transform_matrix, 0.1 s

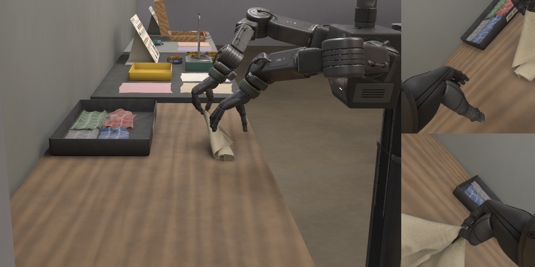R 552 -83 125, -1 0 -100, 99 12 0, 0, tips 16 27 103, 18 38 104, 4 33 102, -10 40 101, -23 40 92. L 479 190 143, -1 0 -100, -99 14 1, 75, tips 13 4 105, 18 -83 106, 3 -83 105, -11 -83 102, -23 -83 89. Base. Camera 617 1758 570, -3 -96 -27, -100 3 1
right matrix: -0.117 0.993 -0.005 0.552 0.993 0.117 0.004 -0.083 0.004 -0.005 -1.000 0.125; gripper: 0.000; thumb: 0.016 0.027 0.103; index: 0.018 0.038 0.104; middle: 0.004 0.033 0.102; ring: -0.010 0.040 0.101; little: -0.023 0.040 0.092
left matrix: -0.139 -0.990 -0.009 0.479 -0.990 0.139 0.003 0.190 -0.001 0.010 -1.000 0.143; gripper: 0.075; thumb: 0.013 0.004 0.105; index: 0.018 -0.083 0.106; middle: 0.003 -0.083 0.105; ring: -0.011 -0.083 0.102; little: -0.023 -0.083 0.089
base: 0.000 0.000 0.000

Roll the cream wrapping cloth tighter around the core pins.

right matrix: -0.139 0.990 -0.005 0.561 0.990 0.139 0.001 -0.084 0.001 -0.005 -1.000 0.133; thumb: 0.016 0.047 0.094; index: 0.015 0.023 0.096; middle: 0.004 0.031 0.100; little: -0.023 0.041 0.092
left matrix: -0.139 -0.990 -0.008 0.479 -0.990 0.139 0.003 0.190 -0.002 0.009 -1.000 0.143; gripper: 0.074; little: -0.023 -0.083 0.088
